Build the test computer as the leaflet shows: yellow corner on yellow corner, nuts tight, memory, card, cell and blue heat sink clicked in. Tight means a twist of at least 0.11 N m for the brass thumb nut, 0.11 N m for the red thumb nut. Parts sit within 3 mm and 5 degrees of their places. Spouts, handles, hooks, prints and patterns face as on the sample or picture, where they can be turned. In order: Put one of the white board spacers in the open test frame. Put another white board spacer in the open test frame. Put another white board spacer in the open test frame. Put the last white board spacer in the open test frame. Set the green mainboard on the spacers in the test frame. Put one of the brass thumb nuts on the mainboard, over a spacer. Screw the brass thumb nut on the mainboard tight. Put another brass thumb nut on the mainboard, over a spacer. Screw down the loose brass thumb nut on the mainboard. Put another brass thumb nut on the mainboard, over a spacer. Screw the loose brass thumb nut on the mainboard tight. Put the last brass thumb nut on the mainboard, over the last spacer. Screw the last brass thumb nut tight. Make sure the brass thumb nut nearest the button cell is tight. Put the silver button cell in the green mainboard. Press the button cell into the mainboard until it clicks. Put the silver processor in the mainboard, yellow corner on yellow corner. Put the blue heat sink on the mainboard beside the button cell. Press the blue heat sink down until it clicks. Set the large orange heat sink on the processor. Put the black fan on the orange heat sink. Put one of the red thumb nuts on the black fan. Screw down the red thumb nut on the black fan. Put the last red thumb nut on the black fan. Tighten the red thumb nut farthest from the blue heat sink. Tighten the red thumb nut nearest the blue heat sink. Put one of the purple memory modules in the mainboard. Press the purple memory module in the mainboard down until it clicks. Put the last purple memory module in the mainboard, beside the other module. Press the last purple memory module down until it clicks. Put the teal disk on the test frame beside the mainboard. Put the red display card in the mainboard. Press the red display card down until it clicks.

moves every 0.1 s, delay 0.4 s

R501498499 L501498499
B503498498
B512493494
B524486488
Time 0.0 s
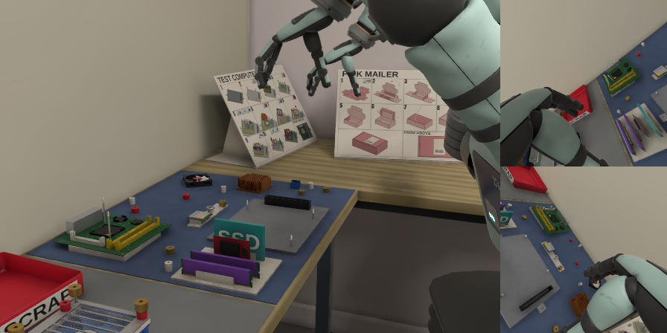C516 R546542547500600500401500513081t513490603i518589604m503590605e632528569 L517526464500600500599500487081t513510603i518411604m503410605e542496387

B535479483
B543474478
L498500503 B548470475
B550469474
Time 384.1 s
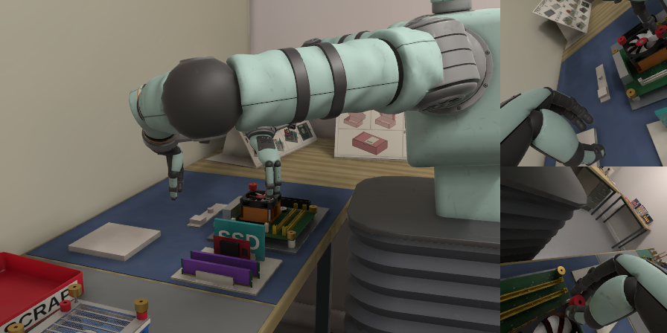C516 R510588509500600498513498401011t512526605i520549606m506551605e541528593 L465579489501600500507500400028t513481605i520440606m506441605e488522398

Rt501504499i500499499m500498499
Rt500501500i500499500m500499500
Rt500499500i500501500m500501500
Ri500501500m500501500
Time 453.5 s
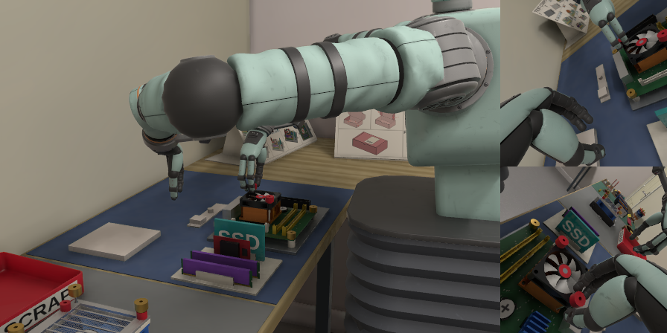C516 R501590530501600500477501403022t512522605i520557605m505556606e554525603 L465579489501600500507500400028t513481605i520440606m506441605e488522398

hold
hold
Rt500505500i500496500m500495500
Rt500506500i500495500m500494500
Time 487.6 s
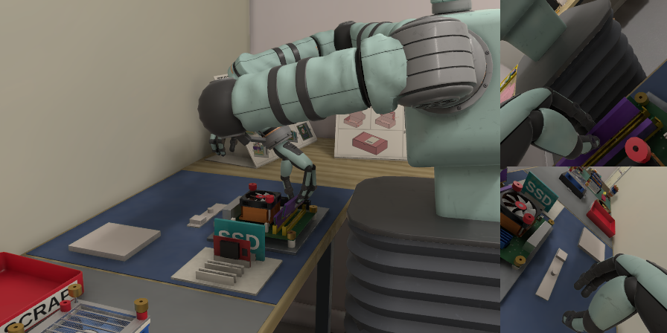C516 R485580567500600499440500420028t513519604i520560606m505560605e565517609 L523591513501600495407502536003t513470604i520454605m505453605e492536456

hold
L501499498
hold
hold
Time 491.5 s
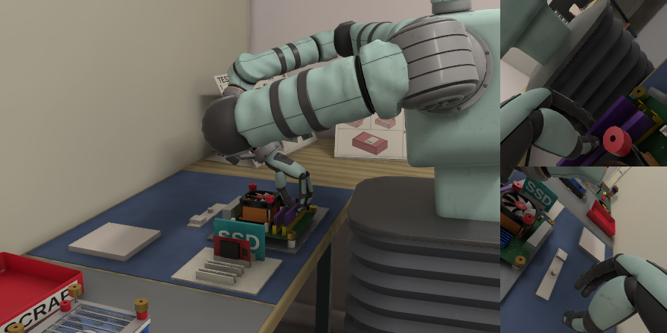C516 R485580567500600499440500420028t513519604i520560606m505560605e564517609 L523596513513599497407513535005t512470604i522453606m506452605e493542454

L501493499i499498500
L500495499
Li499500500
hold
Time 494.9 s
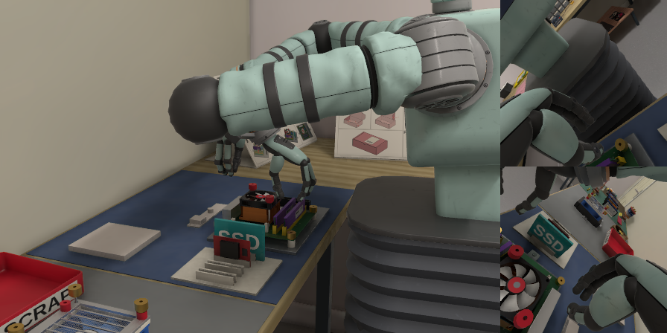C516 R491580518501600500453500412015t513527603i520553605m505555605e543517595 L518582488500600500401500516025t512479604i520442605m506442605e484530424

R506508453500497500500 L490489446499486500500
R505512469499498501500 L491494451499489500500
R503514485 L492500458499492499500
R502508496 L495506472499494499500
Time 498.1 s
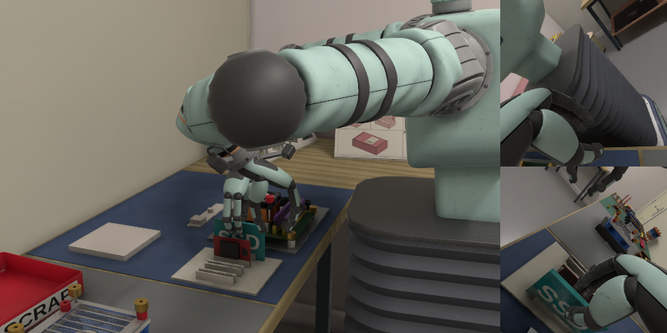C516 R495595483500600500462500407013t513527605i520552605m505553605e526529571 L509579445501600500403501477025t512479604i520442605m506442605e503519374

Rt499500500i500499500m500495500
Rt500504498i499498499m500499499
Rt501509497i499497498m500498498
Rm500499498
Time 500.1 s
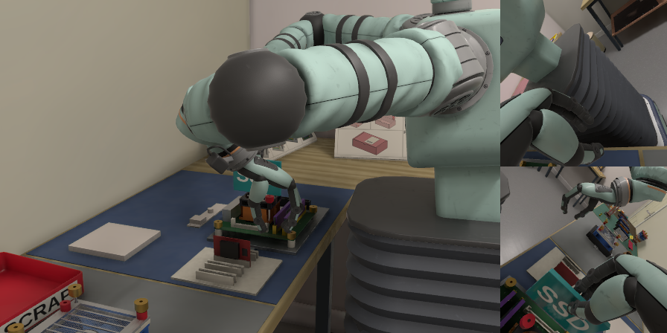C516 R507570515502600498462499407003t513531605i520547606m505547605e545510597 L509579445501600500403501477025t512479604i520442605m506442605e503519374

R521516551500500498500
R518524542
R514530531e519508504
R508528518500500499500e507507502
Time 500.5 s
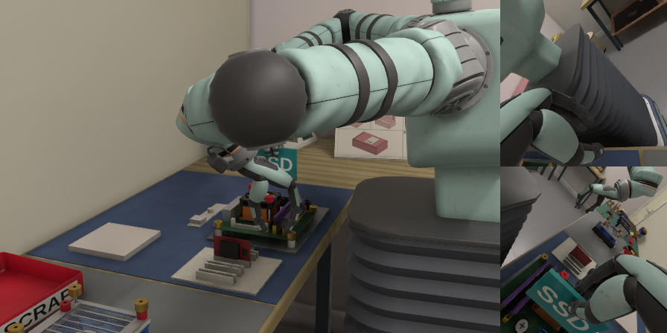C516 R515572535505600497462499407003t513531605i520547606m505547605e568510610 L509579445501600500403501477025t512479604i520442605m506442605e503519374

R504521508e499508500
R501511502501500499500e497506500
R501502500e499504500
Re499501500
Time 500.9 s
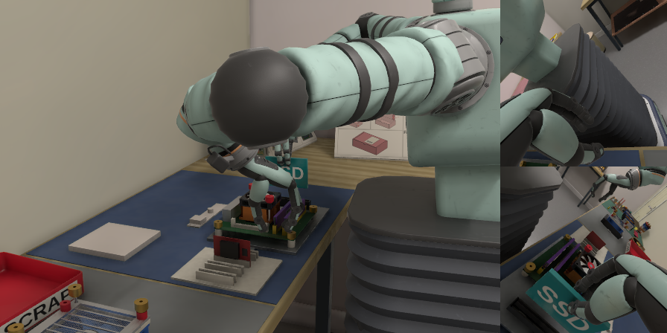C516 R521586550506600496462499407003t513531605i520547606m505547605e579513613 L510579445501600500403501477025t512479604i520442605m506442605e503519374

hold
hold
hold
hold
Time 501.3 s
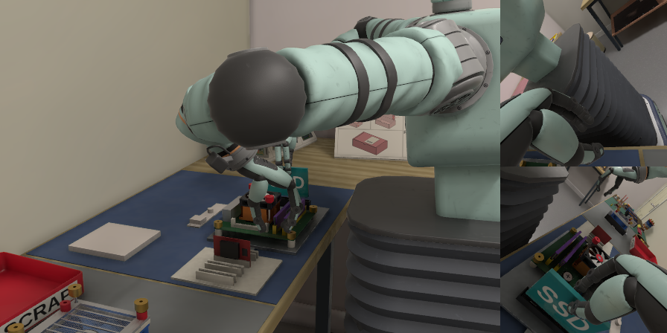C516 R521587550507600497462500407003t513531605i520547606m505547605e579514613 L509579445501600500403501477025t512479604i520442605m506442605e503519374

R500498499
R500498498
hold
hold
hold
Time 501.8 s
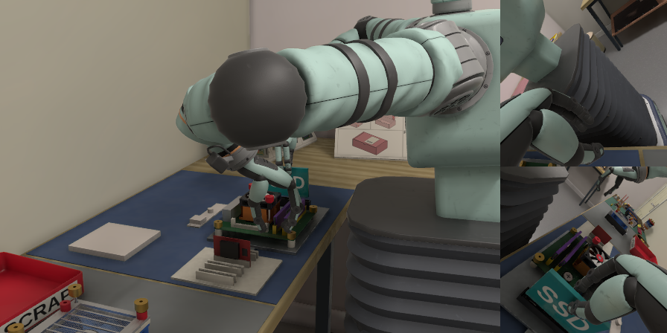C516 R521587550507600497462500407003t513531605i520547606m505547605e578514613 L509579445501600500403501477025t512479604i520442605m506442605e503519374

R501500500498500500500
R500501500496501499500
R500502500
R501503500
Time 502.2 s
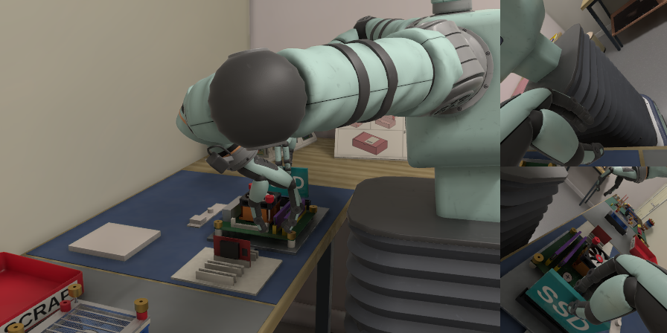C516 R521587550507600497462500407003t513531605i520547606m505547605e578514613 L509579445501600500403501477025t512479604i520442605m506442605e503519374

R501502499
R501501499
R502500500501500501500
R502500500501500502500
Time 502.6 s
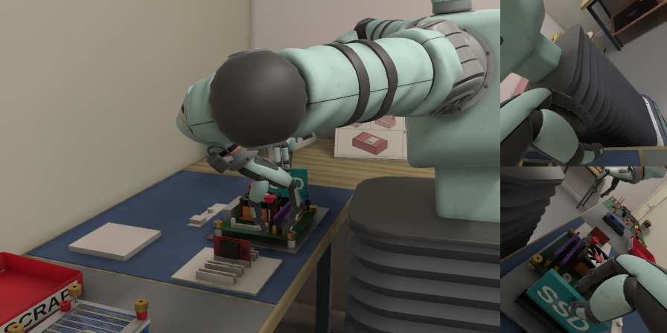C516 R521589550508599493462497408003t513531605i520547606m505547605e578516613 L509579445501600500403501477025t512479604i520442605m506442605e503519374

R502500499501500503500
R502500499501500504500
R503500499501500504500
R503500498502500503500
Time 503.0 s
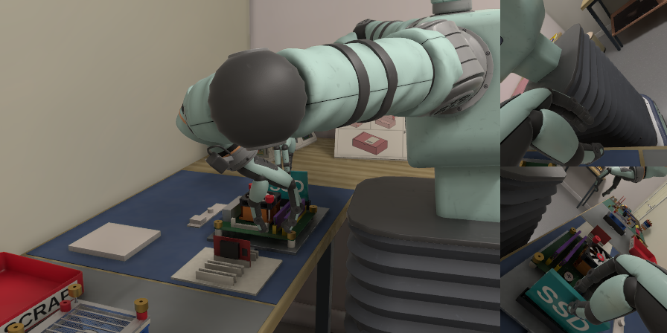C516 R521590550507600494462497408003t513531605i520547606m505547605e578516613 L509579445501600500403501477025t512479604i520442605m506442605e503519374

R502499498501500502500
hold
hold
R501500500
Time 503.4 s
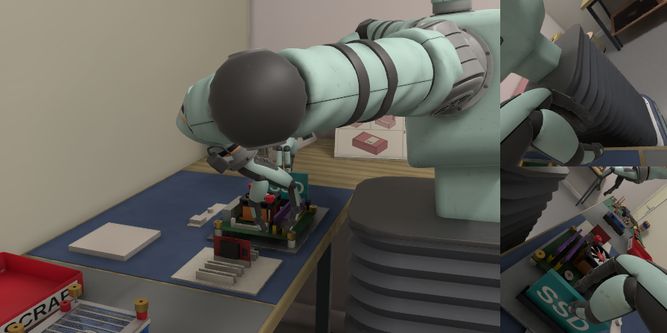C516 R521590550502600496462497408003t513531605i520547606m505547605e580516613 L509579445501600500403501477025t512479604i520442605m506442605e503519374

R501502500500500499500
R501504500
R501505500t500507498m500497499
R501504500
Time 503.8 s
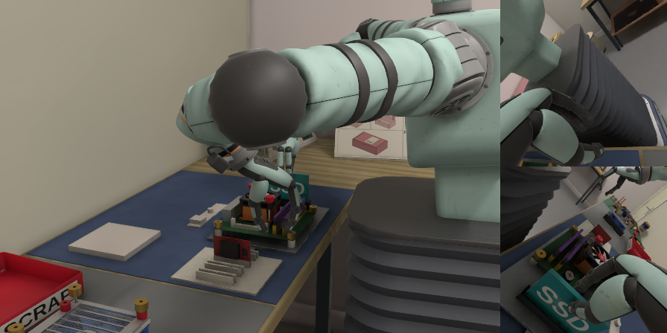C516 R521591549500600496462497408003t513531605i520547606m505547605e580516613 L509579445501600500403501477025t512479604i520442605m506442605e503519374

R501503499
R501502499
hold
hold
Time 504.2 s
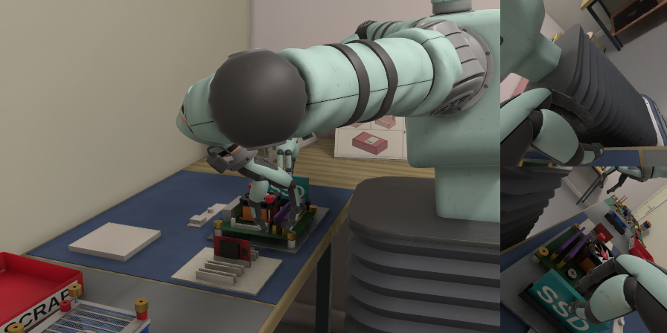C516 R521593550501600496462497408003t513531605i520547606m506547605e579518613 L509579445501600500403501477025t512479604i520442605m506442605e503519374

Rt500506498i500497499m499498499
Rt500502500i500499500m500499500
Rt500499500i500501500m500501500
Rt500499500i500502500
Rt500498500i500502500m500502500
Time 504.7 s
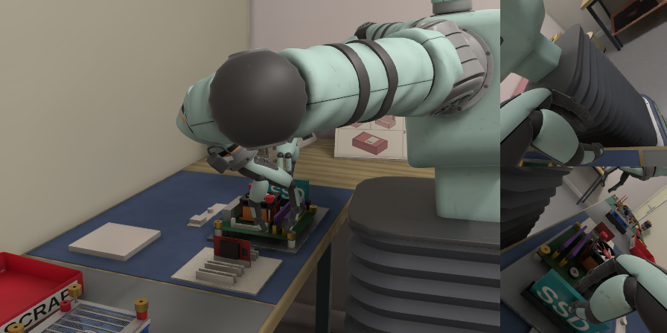C516 R521594550501600496462497408005t512530605i520547606m506547606e579518613 L509579445501600500403501477025t512479604i520442605m506442605e503519374

Rt500498500i500503500m500503500
Rt500494500i500506500m500506500
Rt500496500
hold
Rm500501500
hold
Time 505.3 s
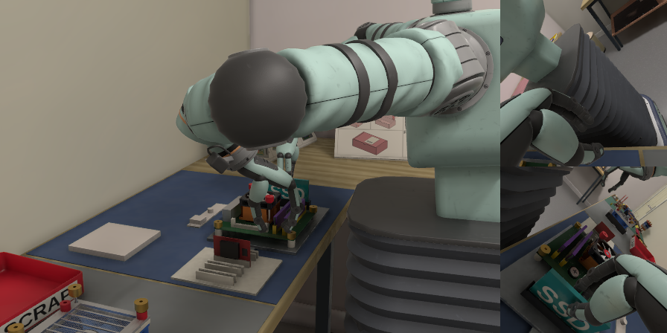C516 R521594550501600496462497408010t512527605i520550606m506551605e579518613 L509579445501600500403501477025t512479604i520442605m506442605e503519374

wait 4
R501498500
R501496500
R501489499
R500482497
R496477488
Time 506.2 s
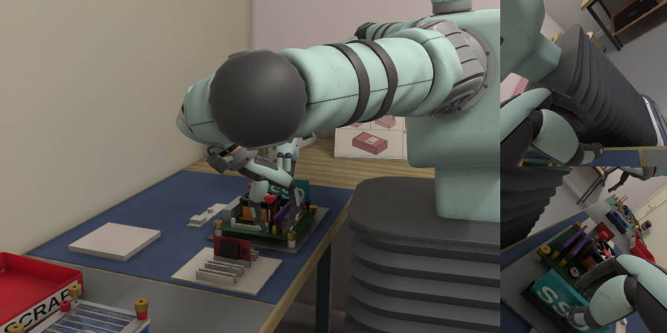C516 R521594550501600496462497408017t512525605i520554606m506554606e579518613 L509579445501600500403501477025t512479604i520442605m506442605e503519374

R491475476
R485483462
R480494452501500500500
R479500448
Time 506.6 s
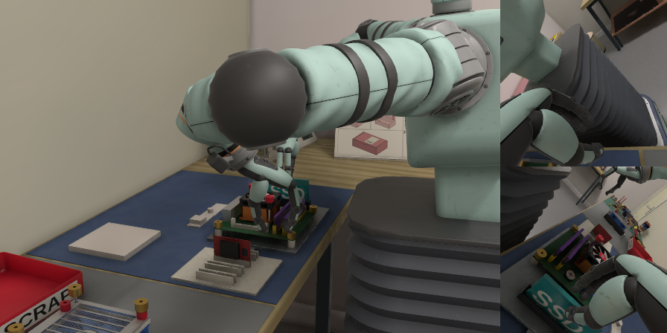C516 R521589549501600496462497408017t512525605i520554606m506554606e579515613 L509579445501600500403501477025t512479604i520442605m506442605e503519374

R479501447501500500500e446509473
R480501447502500501500
R480501447
R480501447501500501500
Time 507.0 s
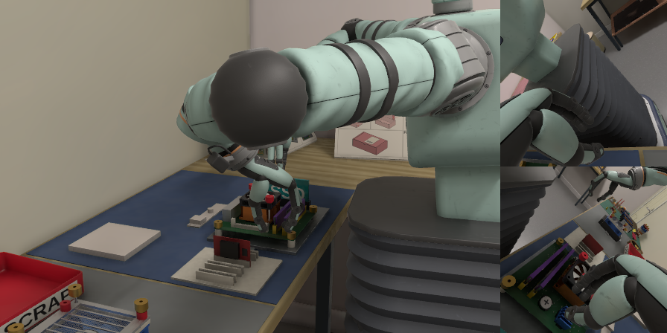C516 R514583531502600498462498408017t512525605i520554606m506554606e560518607 L509579445501600500403501477025t512479604i520442605m506442605e503519374

R479501447
R479502447501500501500
R480503449
R482506454501500501500
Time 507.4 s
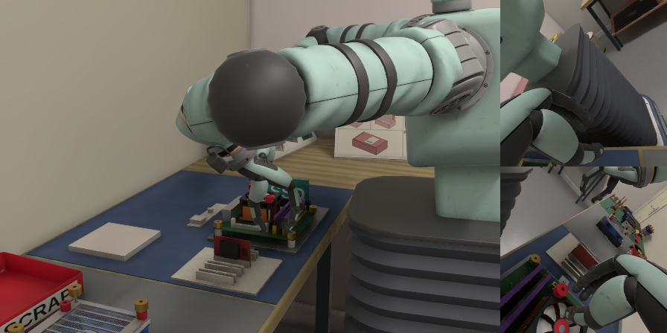C516 R503585505502600500462501407017t512525605i520554606m506554606e538521591 L509579445501600500403501477025t512479604i520442605m506442605e503519374

R485510461
R490513474
R495514488
R499509496
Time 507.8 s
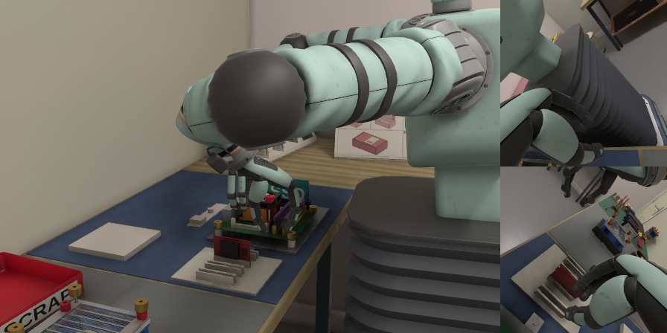C516 R495586484502600502462503407017t512525605i520554606m506554606e524525570 L509579445501600500403501477025t512479604i520442605m506442605e503519374

hold
hold
hold
hold
